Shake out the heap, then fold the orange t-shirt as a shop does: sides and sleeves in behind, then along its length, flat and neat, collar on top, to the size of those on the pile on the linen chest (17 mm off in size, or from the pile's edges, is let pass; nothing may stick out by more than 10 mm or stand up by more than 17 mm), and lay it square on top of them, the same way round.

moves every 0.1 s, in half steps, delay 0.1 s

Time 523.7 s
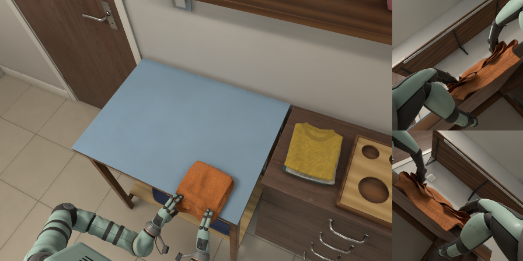C556 R483788341527536589516407533066t513500604i518579605m503579605e529761267 L456788356563535569481593470066t513500604i517422605m504421605e359762339

R500502500m500499500 L500502498504500497500
Lm499501500
R500498498500500500500 L500498500
Li500501500
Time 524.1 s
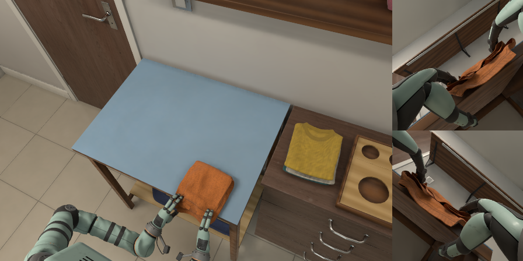C556 R483788342528532590515406529066t513500604i518579605m503579605e528763266 L456788356564532570483595473067t513500604i518421605m503421605e360764338

Ri500499501
hold
R502498500
Rm500498500 L500500500
R502498500i500499500 Lm500501501
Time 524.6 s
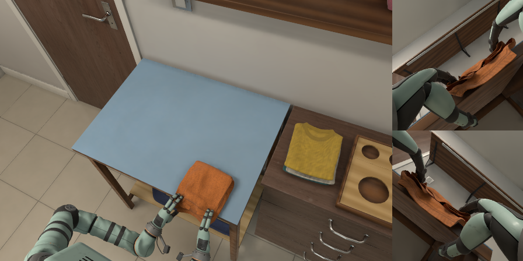C556 R484788342528532590515406529066t513500604i518579606m503579605e528763266 L456788357564532570483595473067t513500604i518421605m503421605e360764338

hold
Ri500499500m500498501 Li499502501m500502501
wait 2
Li500503500m501502499
hold
Rm500499500
Lm500502500
hold
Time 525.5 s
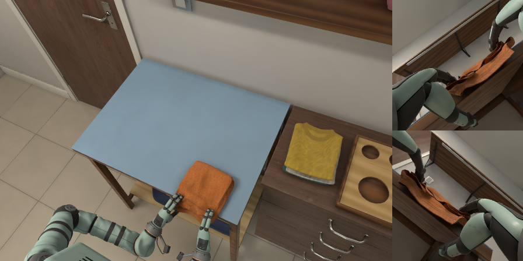C556 R484788342528532590515406529066t513500604i518579606m503579605e528763266 L456788357564532570483595473066t513500604i518421605m504421605e360764338

Rm500499499
Li500503500
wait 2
R500496500502500500500t500504500i500498499m500497500 L498496500t500498500i500505500m500504500
Rt500507500i500496499m500494500 L498492500502498500500t500495500i500507500m500505500
R500494498i500495500 L500492500500498502500m500505500
R500492498498500500500t500506500i500493500m500495500 L500492498t500495500i500506500m500505500
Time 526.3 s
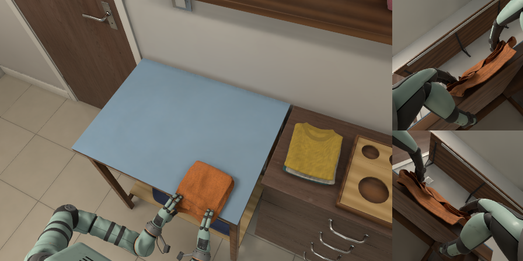C556 R484788342528532591515405529058t513506604i518576605m503576605e528763266 L456788357563532571483595473060t513497605i518425605m504424605e359764338

R500492498t500506500i500493500m500495500 L500490498498500502500t500495500i500507500m500505500e503490508
R500490498498500502500i500494500m500495500 L500490498t500495500m500505500
R500490500t500505500i500494500m500495500 L500492498498500502500t500496500i500506500m500505500
R500492500498500502500i500494500m500495500 L500492498t500496500i500506500m500505500
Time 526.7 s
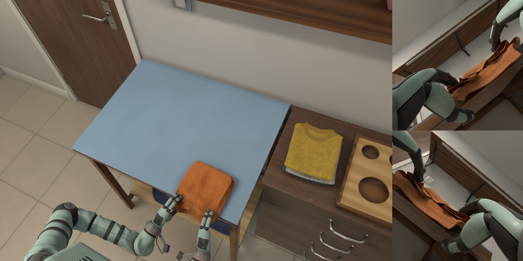C556 R484786342528533590515406530048t513511604i518570605m504572605e529762266 L456786357563534570482594471051t513492605i518429605m504428605e360762339

R498492498498500502500t500504500m500495500 L500490498498500502500t500496500i500506500m500505500
R498490498498500502500t500503500i500495500m500495500 L498490498t500496500i500505500m500505500
R500490498498500502500t500503500i500495500m500495500 L498490498498500502500t500496500i500505500m500505500
R500492498498500502500t500503500i500495500m500495500 L500492498t500496500i500505500m500505500
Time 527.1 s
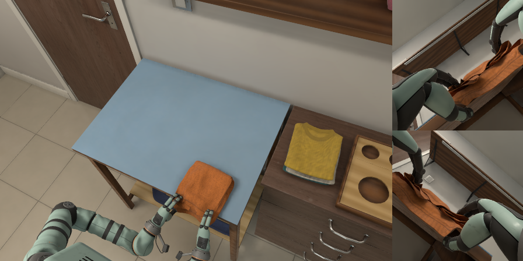C556 R484785342527535589516407532039t513515604i518566605m504567605e529762266 L456785357562536570480593470041t513488605i518434605m504433605e359762340

R500492498496500501500t499503500i500496500m500495500 L500490498496500501500t500496500i500505500m500505500
R500490500496500501500t499503500i500496500m500495500 L500490498496500503500t500496500i500505500m500506500
R500488500494500503500t500503500i500496500m500495500 L500490498494500503500t500496500i500505500m500506500
R500490498491500505500t500503500i500496500m500495500 L500490498491500505500t500496500i500505500m500506500
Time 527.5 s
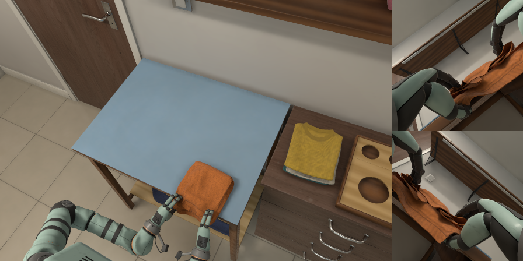C556 R484784342527539588518408535031t512518604i518561605m504562605e530761266 L456784357562539568479592467031t513483605i518439605m504439606e358760340

R500490498491500505500t500503500i500496500m500495500 L500490498491500505500t500496500i500505500m500506499
R500488498491500505500t500503500i500496500m500494499 L500490498493500505500t500496500i500505500m500506499
R500488500491500505500t500504500i500496500m500494499 L500490500491500505500t500495500i500505500m500506499
R500490500492500503500i500496500m500494500 L500490500491500507500t500495500i500505500m500506500
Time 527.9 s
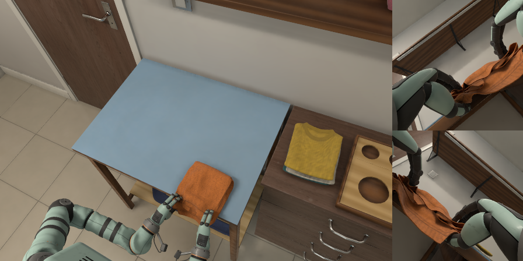C556 R484782342525546585521411541023t513521604i518557605m504556605e532759266 L456782357560546566475589461021t513479605i518444605m504445605e357759341

R500490500492500503500t500504500i500496500m500495500 L500488500491500507500t500495500i500506500m500505500
R500490500491500505500t500504500i500496500m500495500 L500490500493500505500t500495500i500506500m500506500
Rt500504500i500495500m500494499 L500492498t500495500i500506500m500506500
R500494500t500504500i500495500m500494500 L500494498t500495500i500507500m500506500
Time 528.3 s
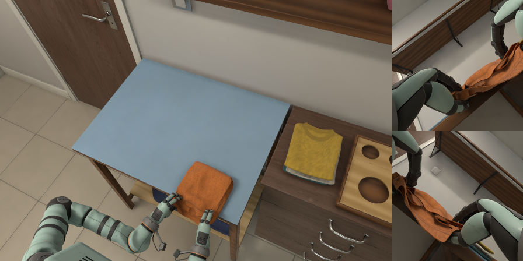C556 R484781342524552582524415547013t513526604i518552605m504551606e533757266 L456781357558552563472585456011t513473605i518450606m504450606e356756342

Rt500504500i500495500m500494500 L500496500t500494500i500508500m500507499
Rt500505500i500495500m500494499 Lt499493499i499509498m500508498
R500498498t500505500i500494500m500493499 L500498498t499492499i499510497m500509498
Rt500506500i500493500m500492499 Lt500491497m500506497
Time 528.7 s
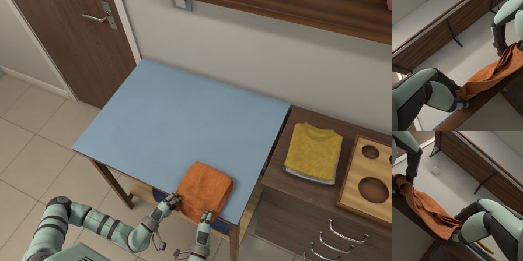C556 R484780342524552582524415547007t513528605i518547606m503547607e534757266 L456780357558552563472585456006t513472606i518455606m504453608e356756343

Ri500492498m500497498 Lt501482494i498513495m500509495
Ri500494498m500495497 Lt502475491i498517493m500511494
Rt501514496i499491497m501491496 Lt502475490i498518492
Rt502522492i498487495m501489496
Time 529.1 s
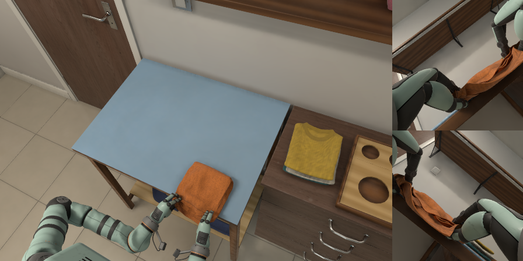C556 R484780342524552582524415547005t513527606i519544606m503546607e534757266 L456780357558552563472585456003t512471605i516455606m502454607e356756343

Rt502526490i498484493m501488495
hold
hold
Ri500483493
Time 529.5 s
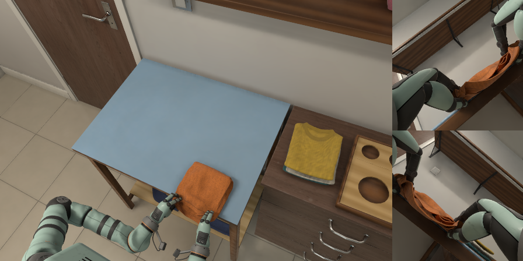C556 R484780342524552582524415547003t511529606i516545606m503545607e534757266 L456780357558552563472585456003t512470605i518455606m502454607e356756343

hold
hold
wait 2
R500492498498500500500 L500492500496500501500e503490508
R500480498496500501500 L500482500
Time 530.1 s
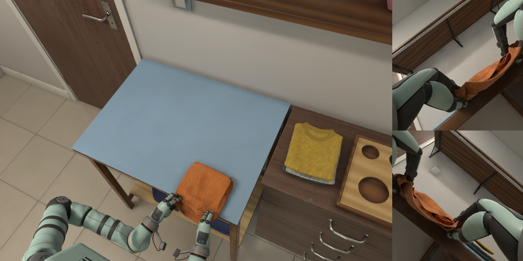C556 R484780342524552582524415547003t512529606i518544606m502545607e534757266 L456780357558552563472585456003t512470605i518455606m502454607e356756343

R502468500496498501500e511480506 L500470500496500501500
R502460500496498501500e513474508 L500462500496500503500
R502458500494500503500e511474508 L500458500493500505500
R503456504489500505500 L501458504489500507500
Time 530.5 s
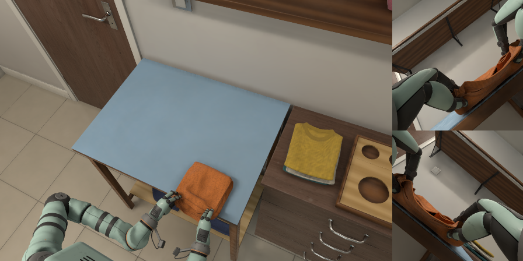C556 R484774343522555581524417550002t512529606i518543606m503544607e536754267 L456775357557555561470583453002t512469605i518455606m502455607e356753345

R505458507489500507500 L505458509489500507500
R505458509489500507500 L507460511489500507500
R506458513487500506500 L508458513489500507500e508464519
R508462515489500505500 L508460513489500507500
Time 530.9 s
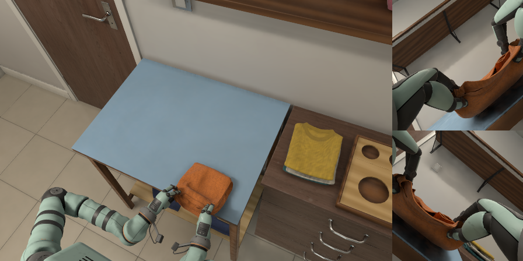C556 R485766344520562576528422556002t512529606i518543606m503544607e538749268 L457766359554563556466577446002t512470605i518455606m502455606e356747348

R506468513491500505500e507472511 L509466511491500507500
R505474509494500503500t503525490e507476511 L505474511493500505500
R504484503 L501484504
hold
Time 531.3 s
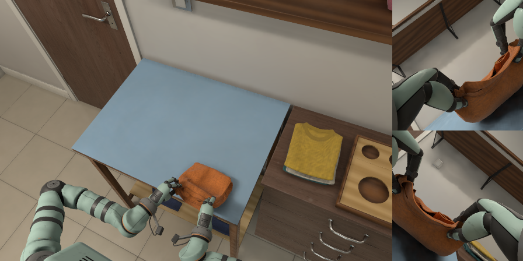C556 R487759347518568571530428562002t512529606i518543606m503544607e540743270 L459760362551569551462571441002t512470605i518455606m502455606e357740351

R500496498500500500500
hold
L500498498
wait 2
R498496498
hold
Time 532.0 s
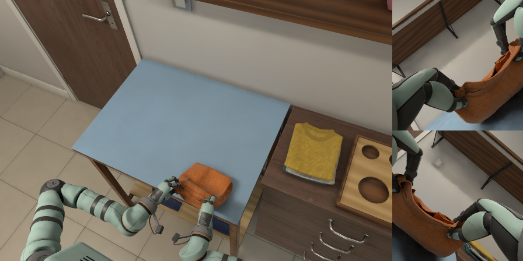C556 R487759347518569571531428562002t512529606i518543606m503544607e540743270 L459759362551569551462571441002t512470605i518455606m502456606e357740351

hold
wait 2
R500492500498500502500 L502492502498500502500
R503488504496500503500 L503486504496500503500
R507484509494502503500 L505482507494500503500
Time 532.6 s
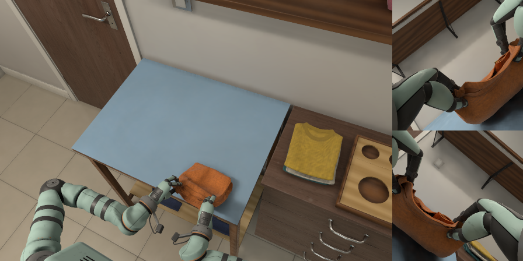C556 R487758348517570570531429563002t512529606i518543606m503544607e540742270 L459759363550570550462570440002t512470605i518455606m502456606e357739351

R507480511492502503500 L507480511493500505500
R507476511489500505500 L508474513491500505500
R508474513489500507500 L508472513489500507500
R508468515489500507500e505464511 L508468515489500509500e511460512
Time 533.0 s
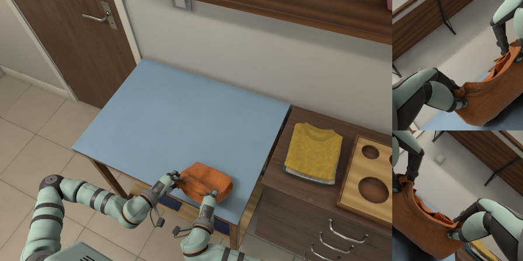C556 R489754351514576564534436569002t512529606i518543606m503544607e541738272 L461754366547576545459564435002t512470605i518455606m502456606e359733354

R510466515487500506500 L510466515489500509500e510454513
R508464513485500508500 L508462513487500508500
R506462513485500508500 L506460513487500508500
R507460511485500508500 L507460511485500508500
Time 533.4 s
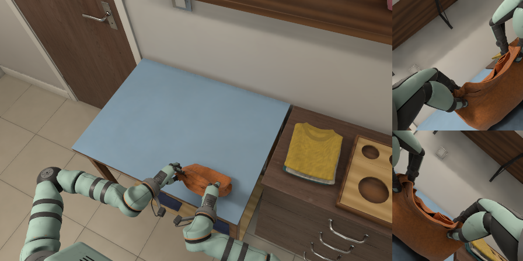C556 R491748354510582556538445574002t512529606i518543606m503543607e542732274 L463748369543582538455556430002t512470605i518455606m502456606e361726356

R507460509483500508500 L505460511485500510500
R505458509483500508500 L505458509485498510500
R503456508483498508500 L505456509485494510500
R503456508483498508500e499456510 L503456506485494510500
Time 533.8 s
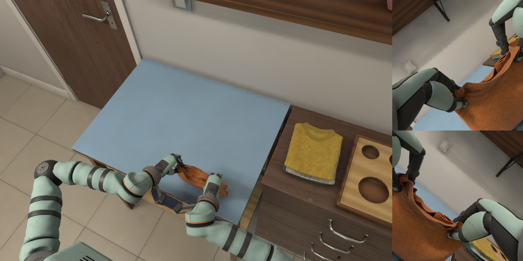C556 R492739357504590543540459582002t512529606i518543606m503543607e541722277 L464738372535590527453542422002t512470605i518455606m502456606e364715357

R503456506483498508500m501490495 L503456504485496510500
R501458504485498508500 L501458504485496510500
R500458502487498508500 L499458504485496508500
R496458497489498505500t503526490 L496458499489498507500
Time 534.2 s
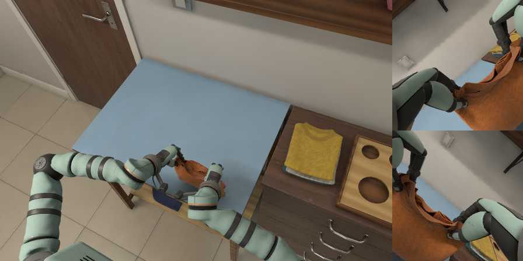C556 R492731358499594533541470586001t512528606i518543606m501542606e541715278 L464731373528594518453530417002t512470605i518456606m502456606e367709358

R493458493494500503500 L491458493493500505500
R487458490496500501500 L487458488496500503500
R484458486496500501500 L484458486496498501500
R482460481494500503500 L482460483496500501500
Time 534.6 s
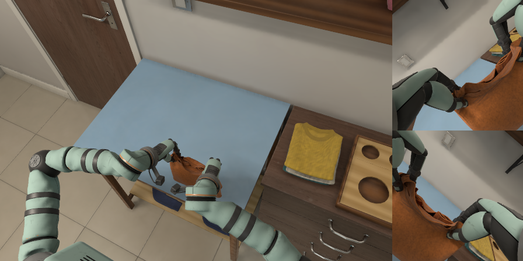C556 R490722356496596528541476588002t512528606i518543606m501542606e539706280 L462721371525596512453523415001t512470605i518456606m502456606e367700357

R482464481494500503500 L480462481496500503500
R482470481496500501500 L481468479496500503500
R481474479496500501500 L481476479496500503500
R479480479 L479480479
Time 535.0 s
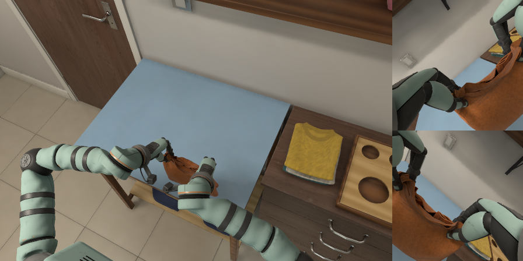C556 R485715352494597524542481589002t512528606i518543606m501542606e537699281 L457715367523597509452520414001t512470605i518456606m502456606e364695355

R477484479498500502500 L477484479498500502500
R475486478 L475486476
R475488476 L475486476
R473488474498500500500 L473488476
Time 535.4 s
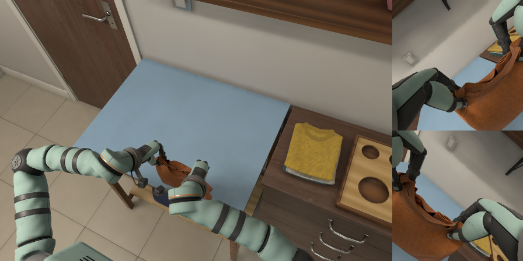C556 R481713349494597523542482589002t512528606i518543606m501542606e536696281 L453713363523597508452519414001t512470605i518456606m502456606e360693354

R473488474 L473490474
R473492474 L473492474498500502500
R475494476 L475492476
R479494479 L479494479
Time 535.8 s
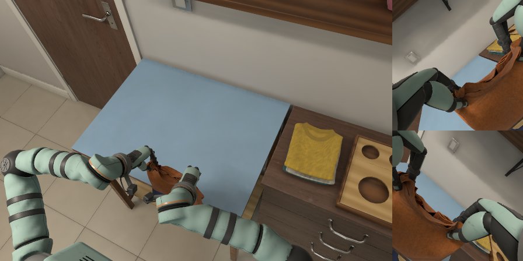C556 R475712344494597522542482589002t512528606i518543606m501542606e534691281 L447711358522597508452518414001t512470605i518456606m502456606e355691352

R482496481 L482496481
R484496484 L484496484
R488496486498500502500 L488496486
R493496491 L493496491
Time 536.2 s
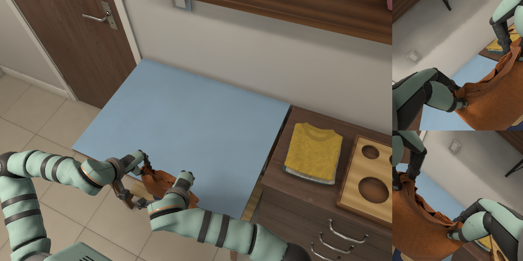C556 R471711340493597522542483589002t512528606i518543606m501542606e532687282 L442711355522597507452518414001t512470605i518456606m502456606e350689349

hold
hold
hold
hold
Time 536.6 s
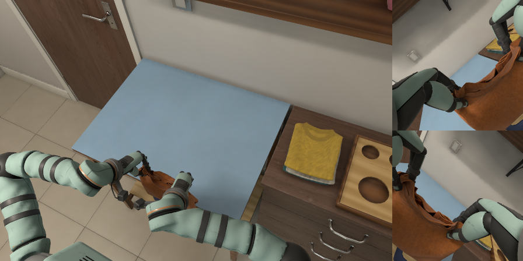C556 R470711340493597521542484589002t512528606i518543606m501542606e532686282 L442711355522597507452517414001t512470605i518456606m502456606e350689349

L501496496
L501494494
hold
hold
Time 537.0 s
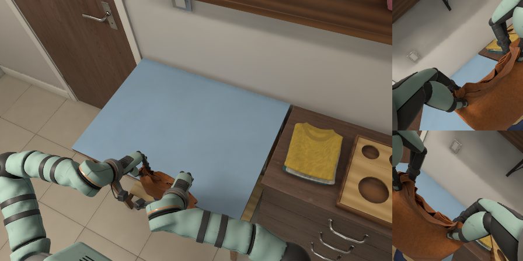C556 R470711340493597521542483589002t512528606i518543606m501542606e532686282 L442711354522597507452517414001t512470605i518456606m502456606e350689349

hold
hold
hold
hold
B501495500
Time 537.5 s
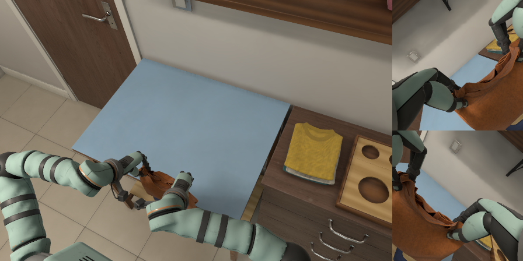C556 R470711340493597521542483589002t512528606i518543606m501542606e532686282 L442711354522597507452517414001t512470605i518456606m502456606e350689349

B504486501
R507498495502500500500 B508476503
B511467504
B513458504
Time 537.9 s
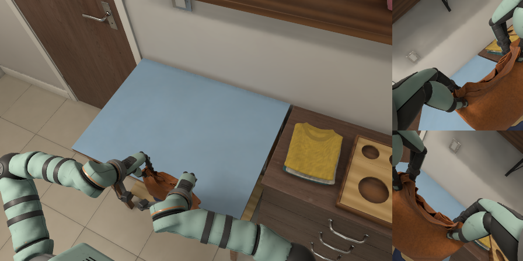C556 R475711339494597522542483589002t512528606i518543606m501542606e538687281 L446711353523597507453518414001t512470605i518456606m502456606e356688348

B515450504
L501496496 B517445505
B519441506
B519438506
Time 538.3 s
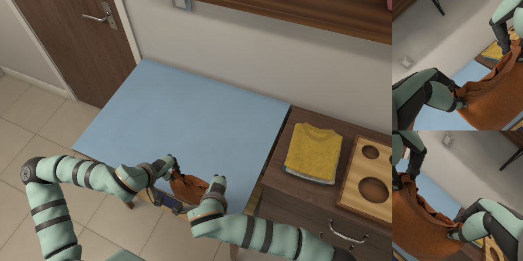C556 R496711336493597522541483590002t512528606i518543606m501542606e559687279 L468711350522597508454517413001t512470605i518456606m502456606e376689343

B519437506
R501496496 B519439506
B519442506
B517445506
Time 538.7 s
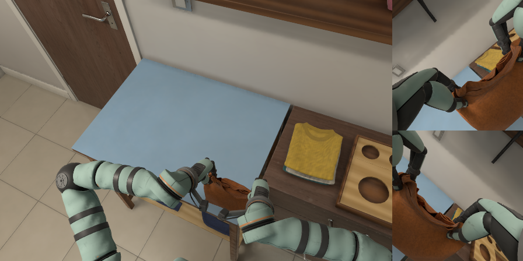C556 R523711332492597522539483591002t512528606i518543606m501542606e586686277 L494711346522597508455517412001t512470605i518456606m502456606e402689337

B515451505
B513459504
B510468503
B507478502
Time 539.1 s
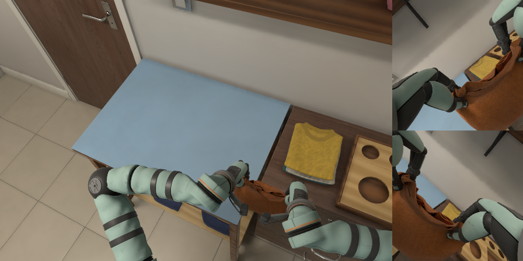C556 R545711330492597522537483591002t512528606i518543606m501542606e608686275 L516711343521597509457517412001t512470605i518456606m502456606e423689333

B504488501
B503495500
B510496500
B523492501
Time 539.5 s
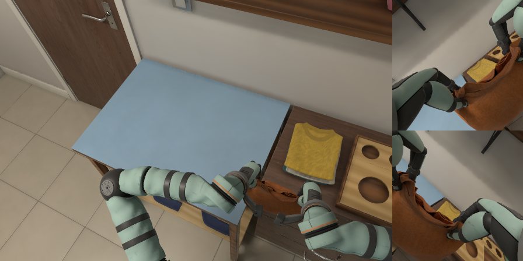C556 R550711329492597522537483591002t512528606i518543606m501542606e614686275 L521711342522597509457517411001t512470605i518456606m502456606e429689332

B535487502
B544484502
B550481502
B554480502
